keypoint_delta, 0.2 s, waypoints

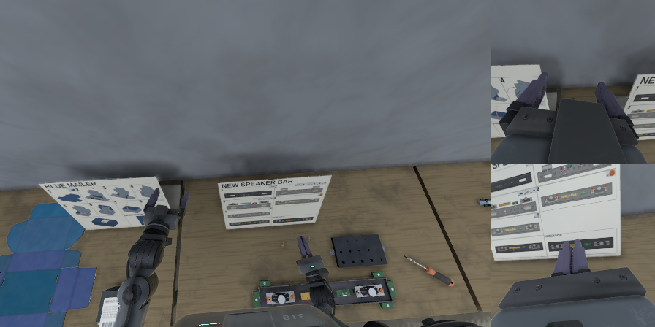R 245 847 -17, -21 17 96, 98 0 21, 8. L -266 633 136, 0 46 89, 99 14 -8, 94. Base. Head -4 68. Camera 945, 0 93 38, 100 0 0

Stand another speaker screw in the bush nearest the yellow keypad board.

R500500499506500501492500498 L500500499499501499499501499 B483503512
